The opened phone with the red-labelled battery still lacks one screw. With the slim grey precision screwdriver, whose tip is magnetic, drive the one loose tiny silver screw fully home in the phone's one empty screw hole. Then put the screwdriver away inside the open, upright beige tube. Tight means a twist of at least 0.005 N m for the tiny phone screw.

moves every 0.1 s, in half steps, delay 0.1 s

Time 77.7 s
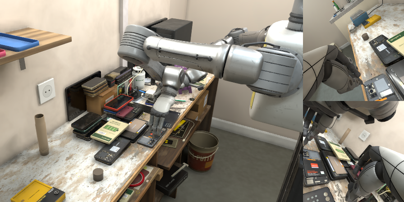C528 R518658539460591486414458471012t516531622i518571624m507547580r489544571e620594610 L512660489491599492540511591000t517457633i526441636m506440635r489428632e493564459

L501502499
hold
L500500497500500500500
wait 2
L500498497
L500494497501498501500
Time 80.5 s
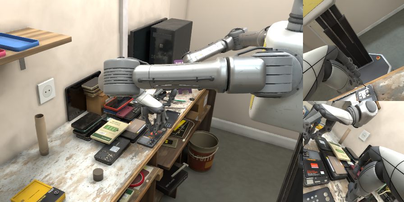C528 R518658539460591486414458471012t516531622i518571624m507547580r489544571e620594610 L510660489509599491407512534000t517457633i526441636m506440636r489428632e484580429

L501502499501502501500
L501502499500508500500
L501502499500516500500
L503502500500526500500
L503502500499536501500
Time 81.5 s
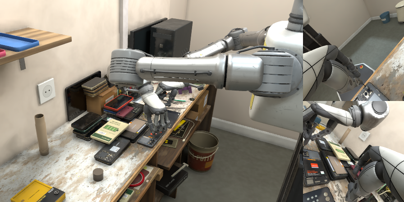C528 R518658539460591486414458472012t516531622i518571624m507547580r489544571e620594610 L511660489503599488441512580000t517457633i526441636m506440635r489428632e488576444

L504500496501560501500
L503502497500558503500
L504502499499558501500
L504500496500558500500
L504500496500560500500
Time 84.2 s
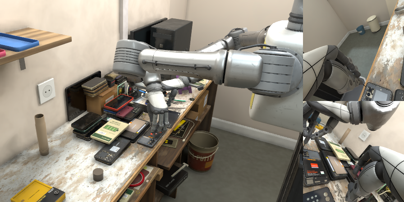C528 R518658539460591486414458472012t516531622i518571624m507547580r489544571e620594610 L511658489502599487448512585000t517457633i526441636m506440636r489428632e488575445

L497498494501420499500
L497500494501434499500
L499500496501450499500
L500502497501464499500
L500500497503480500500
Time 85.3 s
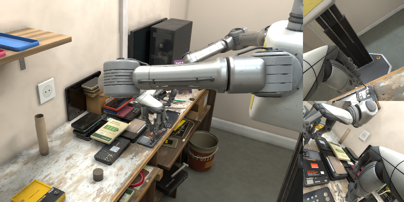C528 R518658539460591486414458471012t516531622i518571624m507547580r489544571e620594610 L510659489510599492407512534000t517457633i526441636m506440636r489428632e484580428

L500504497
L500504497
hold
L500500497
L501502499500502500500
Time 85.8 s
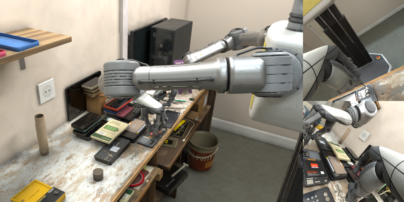C528 R518658539460591486414458471012t516531622i518571624m507547580r489544571e620594610 L510660489510599492407512534000t517457633i526441636m506440636r489428632e484580429

L501502499500508500500
L501502499500516500500
L503502500500526500500
L503500500499536501500e508492547
L503500500499546501500
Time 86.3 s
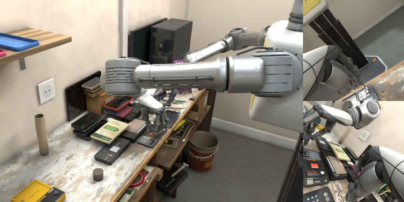C528 R518658539460591486414458472012t516531622i518571624m507547580r489544571e620594610 L510660489508599490414512550000t517457633i526441636m506440635r489428632e485579434

L506502500500554500500
L506500500501558501500
L504500499501558501500
L504500499500558500500
L504500499500558500500
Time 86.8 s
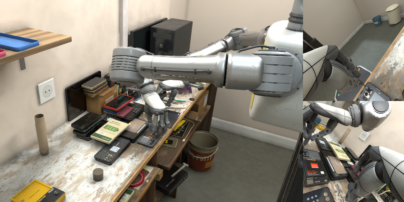C528 R518658539460591486414458472012t516531622i518571624m507547580r489544571e620594610 L511660489502599488449512585000t517457633i526441636m506440636r489428632e488575446

L503502497499560501500
L504500496499560501500
L504500496501558501500
L504500496501558501500
L504500496500558500500
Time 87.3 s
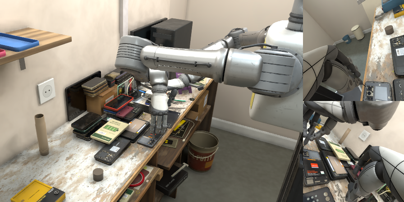C528 R518658539460591486414458472012t516531622i518571624m507547580r489544571e620594610 L511660489495599489499511599000t517457633i526441636m506440635r489428632e491570455

L504500496500556500500
L504500496500548500500e510474523
L503500497500542500500
L503500497500532500500
L502500496500522500500
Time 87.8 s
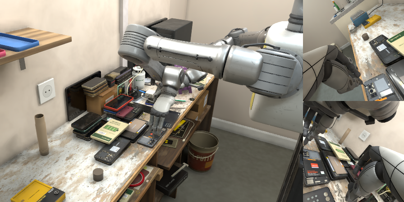C528 R518658539460591486414458471012t516531622i518571624m507547580r489544571e620594610 L512660489491599491540511591000t517457633i526441636m506440635r489428632e494564460

hold
hold
L501500499500500500500
hold
hold
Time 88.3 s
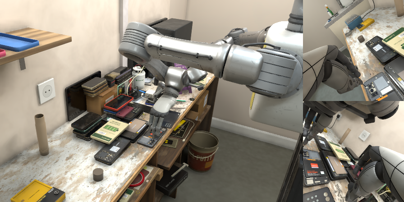C528 R518658539460591486414458472012t516531622i518571624m507547580r489544571e620594610 L512660489491599492545512589000t517457633i526441636m506440635r489428632e494563460

L500496497
L500494497501496501500
L500492500501486501500
L500492500500474500500
L500496500500458500500
L499498499500442500500
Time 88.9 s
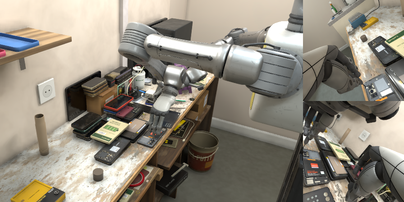C528 R518658539460591486414458472012t516531622i518571624m507547580r489544571e620594610 L512658489491599491533512594000t517457633i526441636m506440636r489428632e493564459

L496500498500426500500
L494498500501416499500
L496500498501410499500
L496500498501408499500
L496500496501406499500
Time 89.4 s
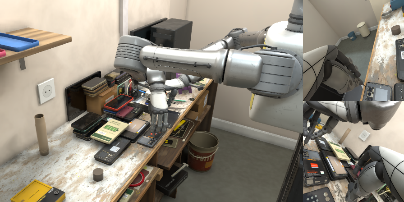C528 R518658539460591486414458472012t516531622i518571624m507547580r489544571e620594610 L511659489500599487463512592000t517457633i526441636m506440636r489428632e489574448

L496498496501408499500
L497498494500420500500
L497500494500434500500
L499500496501450499500
L499502496501464499500
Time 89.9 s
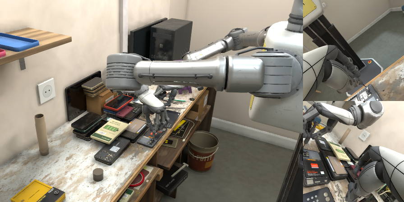C528 R518658539460591486414458471012t516531622i518571624m507547580r489544571e620594610 L510659489508599490412512546000t517457633i526441636m506440636r489428632e485579432

L500500497501480499500
hold
hold
L501502499
L500504497
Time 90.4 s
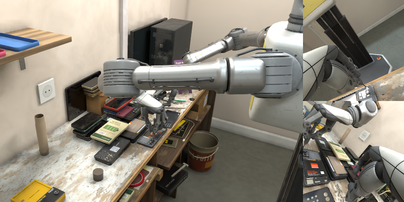C528 R518658539460591486414458472012t516531622i518571624m507547580r489544571e620594610 L510659489510599491407513534000t517457633i526441636m506440636r489428632e484580429

L502504496
L502502496501502501500
L501502499501508501500
L501502499500516500500
L503502500500526500500
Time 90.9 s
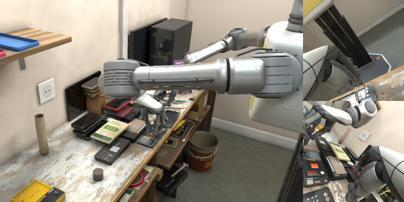C528 R518658539460591486414458471012t516531622i518571624m507547580r489544571e620594610 L510660489510599491408512538000t517457633i526441636m506440636r489428632e485580430

L503500500500536500500
L503500500499546501500
L506500500499554501500
L506500500500558500500
L504500499500560500500e515480551
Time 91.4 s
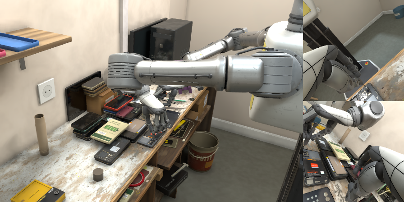C528 R518658539460591486414458472012t516531622i518571624m507547580r489544571e620594610 L511660489506599488429512569000t517457633i526441636m506440636r489428632e487578442

L504502499500558500500
L504500499501558501500
L504500496501558501500
L504500496499558501500
L504500496499556501500
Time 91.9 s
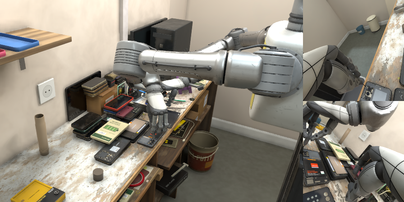C528 R519658539460591486414458472012t516531622i518571624m507547580r489544571e620594610 L511660489499599488474512596000t517457633i526441636m506440635r489428632e490572452

L504500499500558500500
L503500497500558500500
L504500496500556500500
L504500496501548501500
L503500497501540501500
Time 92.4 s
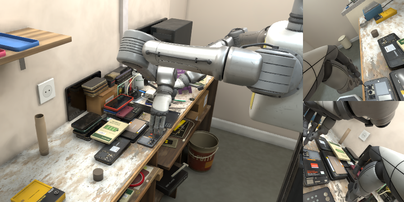C528 R518658539460591486414458472012t516531622i518571624m507547580r489544571e620594610 L512660489493599489524512596000t517457633i526441636m506440635r489428632e493566458

L503500497500532500500
L502500496500522500500
L502500496500512500500
hold
hold
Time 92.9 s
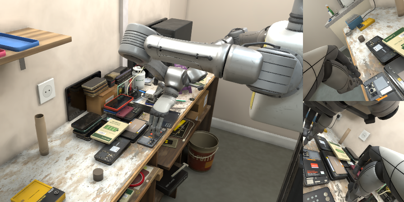C528 R518658539460591486414458472012t516531622i518571624m507547580r489544571e620594610 L512660489491599491544512589000t517457633i526441636m506440635r489428632e494564460

hold
L501496499
L501494499500498500500
L499492499500488500500
L499492499500474500500
L499496499500456500500
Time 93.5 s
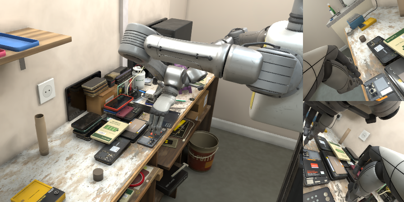C528 R518658539460591486414458472012t516531622i518571624m507547580r489544571e620594610 L512659489492599490536512592000t517457633i526441636m506440636r489428632e493564459

L499498499500442500500
L497498500500428500500
L496498498500416500500
L494500500500408500500
L494500497501408499500e481532447
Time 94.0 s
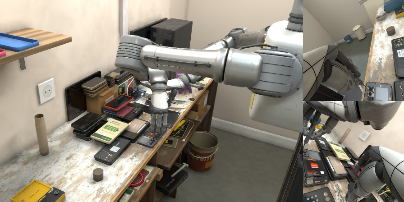C528 R518658539460591486414458472012t516531622i518571624m507547580r489544571e620594610 L511658490499599487471513595000t517457633i526441636m506440636r489428632e490572451

L496498496501408499500
L496498496501410499500
L497500494501420499500
L497500494500432500500
L499500496500450500500
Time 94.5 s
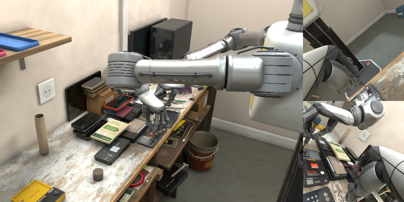C528 R518658539460591486414458471012t516531622i518571624m507547580r489544571e620594610 L510659489509599489414513550000t517457633i526441636m506440636r489428632e485578434

L499500496501464499500
L502500496503480500500
L502500496
hold
hold
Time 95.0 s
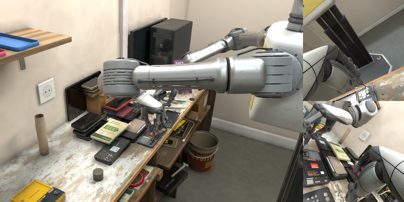C528 R518658539460591486414458471012t516531622i518571624m507547580r489544571e620594610 L510659489510599492407513534000t517457633i526441636m506440636r489428632e484580428

L501502499
L501506499
hold
L501502499500502500500
L501502499500508500500
L501502499500516500500
